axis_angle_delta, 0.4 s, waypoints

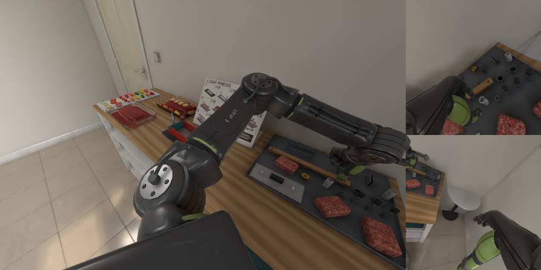R 282 -287 365, 0 0 -100, 100 0 0, 96, tips 15 -12 123, 21 106 124, 4 106 125, -13 107 122, -28 104 102. L 595 202 100, 0 0 -100, -88 -48 0, 13, tips 15 -27 124, 15 -67 125, 7 -43 74, -10 -40 66, -22 -40 60. Base. Head 71 37. Camera 50 81 498, 26 75 -60, 94 -33 0

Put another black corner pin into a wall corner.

right position: 0.0 -0.1 0.0; thumb: 0.0 0.0 0.0
left position: 4.9 -6.9 -0.4; rotation: 0.53 -0.63 0.57 0.8; gripper: 1.3; thumb: 0.0 0.0 0.0; index: 0.0 0.0 0.0; middle: 0.0 0.0 0.0; ring: 0.0 0.0 -0.1; little: 0.0 0.0 0.0
base: 0.0 0.0 0.0
